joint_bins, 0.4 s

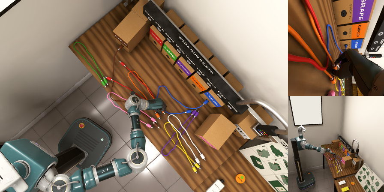R joints 75 43 -107 82 24 -89 72, 598 -367 14, -17 -68 -72, 91 -39 16, 5, tips 12 33 125, 15 63 126, 7 44 74, -10 40 66, -22 39 60. Torso joints 730. Base. Camera 510 -283 1338, 8 4 -100, 56 -83 1

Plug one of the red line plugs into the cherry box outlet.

128 128 128 128 128 128 128 0 131 156 113 133 101 113 128 128 126 128 128 126 129 128 126 128 128 128 128
